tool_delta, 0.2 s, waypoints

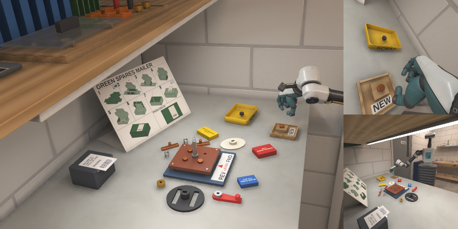R 419 685 1305, -2 100 3, -28 -3 96, 17, tips 17 25 106, 17 69 108, 6 44 74, -10 40 66, -21 39 60. Base. Camera 1620, -4 45 89, 100 8 0

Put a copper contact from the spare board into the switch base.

R519479521503499486501t500500500i500500500m500500500r500500500l500500500 B500500500
